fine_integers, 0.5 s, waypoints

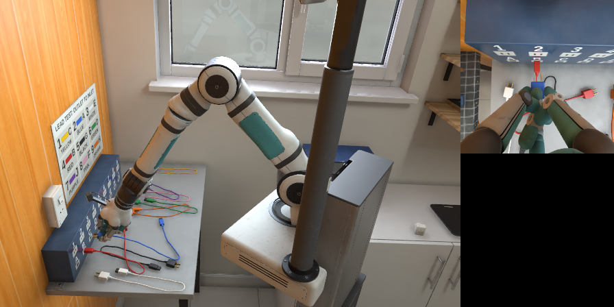R 574 307 115, 42 28 -86, -18 -90 -39, 17, tips 0 24 109, -22 9 82, 13 12 148, 4 -7 129, -14 -8 148. Base. Camera -285 825 944, 51 -71 -48, -80 -60 5
57431,30702,11522,-27071,3686,-5566,1709,0,2366,10873,-2208,941,8239,1329,1213,14807,388,-697,12903,-1424,-842,14751,0,0,0

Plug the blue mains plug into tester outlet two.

58492,31460,10443,-26895,3671,-5666,1322,0,2817,10036,-1953,691,9357,-79,-60,13844,847,-1100,12297,308,156,13670,33,1,-4
